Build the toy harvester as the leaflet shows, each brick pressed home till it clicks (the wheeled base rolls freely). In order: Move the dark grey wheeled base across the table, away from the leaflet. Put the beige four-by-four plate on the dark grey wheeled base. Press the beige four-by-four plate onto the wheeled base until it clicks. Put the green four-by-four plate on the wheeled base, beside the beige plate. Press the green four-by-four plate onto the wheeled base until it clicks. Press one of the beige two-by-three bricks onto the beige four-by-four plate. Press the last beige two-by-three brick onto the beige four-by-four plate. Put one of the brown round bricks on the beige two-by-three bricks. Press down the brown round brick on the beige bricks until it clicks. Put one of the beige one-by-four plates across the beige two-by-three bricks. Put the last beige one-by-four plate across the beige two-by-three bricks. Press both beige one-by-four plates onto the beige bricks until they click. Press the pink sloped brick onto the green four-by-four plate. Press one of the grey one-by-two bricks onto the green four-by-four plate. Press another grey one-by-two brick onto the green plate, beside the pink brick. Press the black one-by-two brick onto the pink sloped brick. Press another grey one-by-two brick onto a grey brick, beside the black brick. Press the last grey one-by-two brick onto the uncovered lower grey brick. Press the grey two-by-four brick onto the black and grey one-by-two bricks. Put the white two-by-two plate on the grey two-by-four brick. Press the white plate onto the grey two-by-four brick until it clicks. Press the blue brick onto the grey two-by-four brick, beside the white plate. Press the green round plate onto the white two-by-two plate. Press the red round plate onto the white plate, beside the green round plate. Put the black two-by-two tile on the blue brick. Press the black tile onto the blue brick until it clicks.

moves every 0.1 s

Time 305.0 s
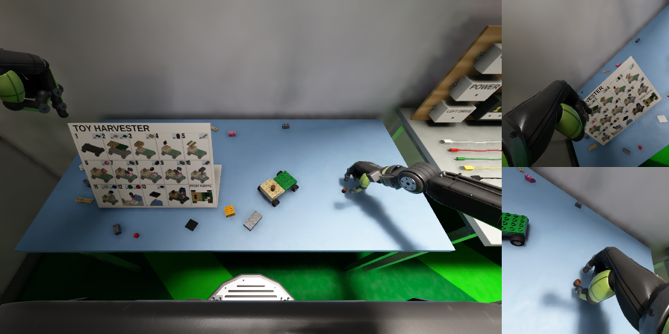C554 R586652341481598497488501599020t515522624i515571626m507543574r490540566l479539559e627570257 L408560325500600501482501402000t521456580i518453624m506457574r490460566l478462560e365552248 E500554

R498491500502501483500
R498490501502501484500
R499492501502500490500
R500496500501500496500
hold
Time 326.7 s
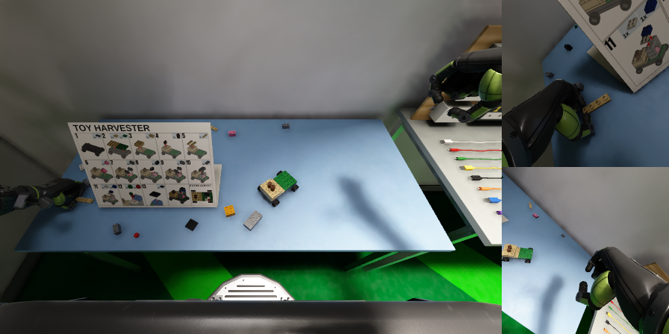C554 R588560325500600500482500598011t518528607i518566608m507543574r490540566l478539559e632547247 L340666333500600500486500401006t517468606i518438608m506457574r490460566l478461560e374581258 E500554

L500497499t500498500i501505500
Lt500499500i501505500
Lt500502500i501505500
Lt500500499i500502499
Lt501495497i501504497m500500498r500500498l501500498
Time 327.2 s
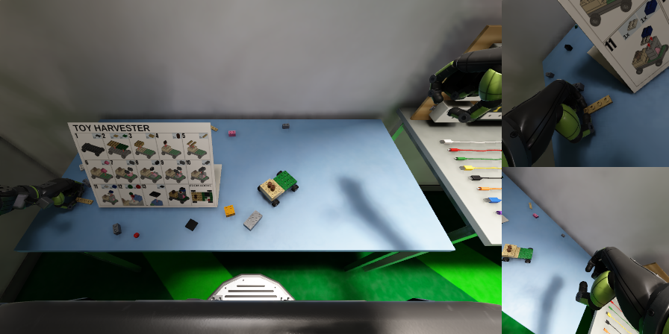C554 R588560325500600500482500598011t518528607i518566608m507543574r490540566l478539559e632547247 L340666333500600500486500401004t517469606i519442608m506457574r490460566l478461560e374581258 E500554

Lt501490495i501507495m500500497r500500497
Lm500500497l501500497
Lt501490495i502511494m500500497r500500497
Lm500500497r500500497l501500497
Lm500500497r500500497
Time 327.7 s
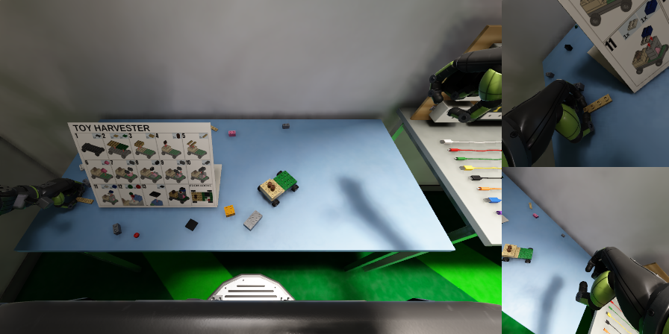C554 R588560325500600500482500598011t518528607i518566608m507543574r490540566l478539559e632547247 L340666333499600500486500401003t518467606i519441608m506457569r490460562l479461556e374581258 E500554

Lm500500497r500500497l500500498
L500497499m500500497r500500497l500500498
L500488499
L500476499m500500497r500499497l500499498
L501462499500501500500
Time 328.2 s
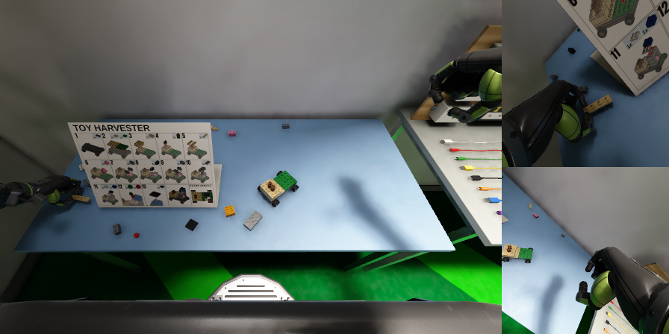C554 R588560325500600500482500598011t518528607i518566608m507543574r490540566l478539559e632547246 L340659333499600500486500401003t518467607i520441608m506457565r490460558l479460553e372577255 E500554

L501452499501503499500
L501446500501504499500m500499499r500499499l500499499
L503446499500504500500
L509446497500504500500
L516450494500505499500m500499499r499498499l500499499
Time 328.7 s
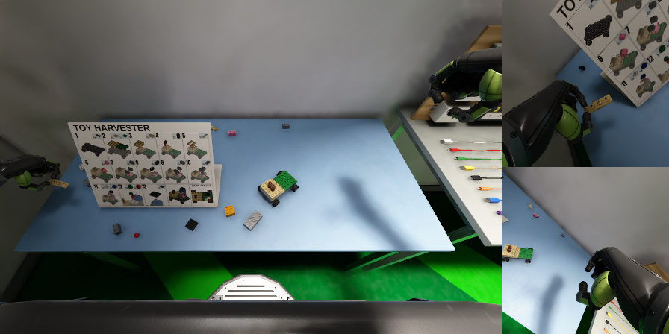C554 R588560325500600500482500598011t518528607i518566608m507543574r490540566l478539559e632547247 L342631332499600500479500402004t518467607i520441608m506456563r490459557l478459551e366561246 E500554

L528459490500505499500
L540471487500505499500
L548486484500506499500
L551496483500506499500
L551503482500506499500
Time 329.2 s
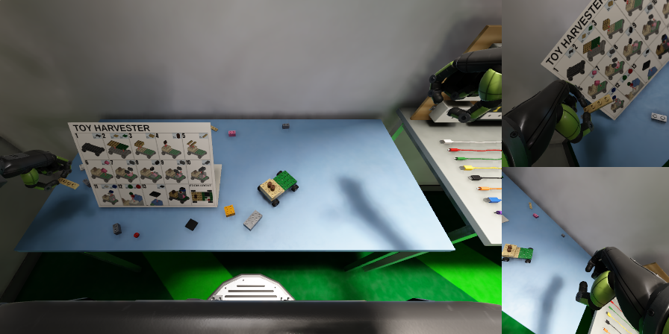C554 R588560325500600500482500598011t518528607i518566608m507543574r490540566l478539559e632547247 L365622325499600500469500405004t518467607i520441608m506455563r490457556l478458551e364545235 E500554

L551506482500507499500e501489489
L551507483500507499500
L552506484500507499500
L552506482500507500500
L551506482500507500500
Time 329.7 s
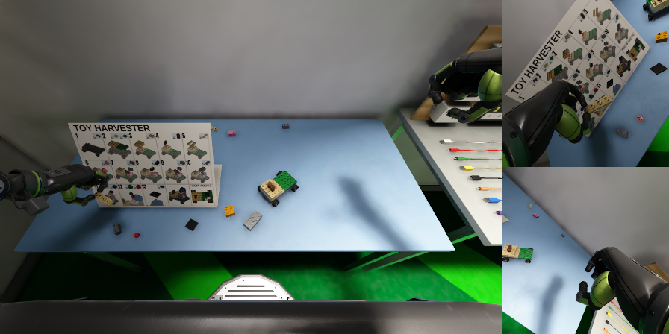C554 R588560325500600500482500598011t518528607i518566608m507543574r490540566l478539559e632547247 L393626316499600501457500410004t518467607i520441608m506455563r490457556l478458551e365540231 E500554

L552506483500507499500
L552507485500507499500
L553507488500507499500
L553507492500507499500
L553507497500507500500
